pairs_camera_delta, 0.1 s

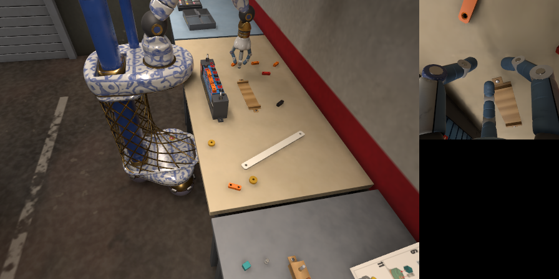R 162 -412 1294, -3 66 75, 79 48 -38, 40, tips 0 -28 147, 24 14 147, -24 14 147. Base. Camera 1607, 3 -66 -75

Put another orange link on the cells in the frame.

position x=+0 y=+0 z=+0 grip=+1 thumb thumb_x=+0 thumb_y=+0 thumb_z=+0 index index_x=+0 index_y=+0 index_z=+0 middle middle_x=-1 middle_y=+0 middle_z=+0 | base forward=+0 left=+34 turn_left=+0.1
